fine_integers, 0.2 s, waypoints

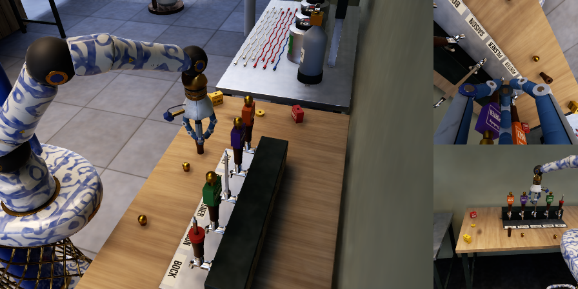R 476 290 266, 1 1 -100, -37 93 1, 18, tips 0 -17 146, 14 8 146, -15 9 146. Base. Camera 816 -451 941, -28 70 -66, 94 33 -4
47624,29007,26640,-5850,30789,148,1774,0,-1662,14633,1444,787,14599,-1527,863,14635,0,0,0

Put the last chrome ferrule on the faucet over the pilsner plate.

50968,27147,30058,-6815,30645,121,286,0,-913,14316,451,319,14116,-364,201,14055,-7,-11,0
